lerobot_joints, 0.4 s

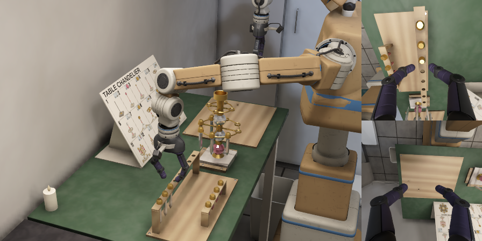R joints 134 33 -122 120 -67 28 82, 340 -249 264, 0 0 -100, -1 100 0, 60, tips 0 -39 146, 0 38 147. L joints 106 52 -126 75 -68 19 -68, 418 470 128, 0 -7 -100, 100 -1 0, 28, tips 0 23 146, 0 -22 147. Torso joints 598. Base. Camera -62 1595 934, 33 -83 -45, -93 -37 0
{"right_j1.pos": 133.5, "right_j2.pos": 32.6, "right_j3.pos": -122.0, "right_j4.pos": 119.8, "right_j5.pos": -66.9, "right_j6.pos": 27.6, "right_j7.pos": 82.1, "right_grip.pos": 48, "right_thumb_x.pos": 0.0, "right_thumb_y.pos": -38.9, "right_thumb_z.pos": 146.2, "right_index_x.pos": 0.0, "right_index_y.pos": 37.8, "right_index_z.pos": 146.5, "left_j1.pos": 106.4, "left_j2.pos": 52.2, "left_j3.pos": -126.4, "left_j4.pos": 74.8, "left_j5.pos": -67.9, "left_j6.pos": 19.1, "left_j7.pos": -67.6, "left_grip.pos": 22, "left_thumb_x.pos": 0.0, "left_thumb_y.pos": 22.7, "left_thumb_z.pos": 146.2, "left_index_x.pos": 0.0, "left_index_y.pos": -22.2, "left_index_z.pos": 147.0, "t1.pos": 598.0, "forward.pos": 0.0, "left.pos": 0.0, "turn_left.pos": 0.0}

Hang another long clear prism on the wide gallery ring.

{"right_j1.pos": 133.5, "right_j2.pos": 32.6, "right_j3.pos": -122.0, "right_j4.pos": 119.8, "right_j5.pos": -66.9, "right_j6.pos": 27.6, "right_j7.pos": 82.1, "right_grip.pos": 48, "right_thumb_x.pos": 0.0, "right_thumb_y.pos": -39.7, "right_thumb_z.pos": 146.2, "right_index_x.pos": 0.0, "right_index_y.pos": 38.2, "right_index_z.pos": 146.5, "left_j1.pos": 102.2, "left_j2.pos": 51.6, "left_j3.pos": -126.3, "left_j4.pos": 72.7, "left_j5.pos": -64.3, "left_j6.pos": 18.4, "left_j7.pos": -68.0, "left_grip.pos": 20, "left_thumb_x.pos": 0.0, "left_thumb_y.pos": 20.1, "left_thumb_z.pos": 146.2, "left_index_x.pos": 0.0, "left_index_y.pos": -19.1, "left_index_z.pos": 147.0, "t1.pos": 597.9, "forward.pos": 0.0, "left.pos": 0.0, "turn_left.pos": 0.0}
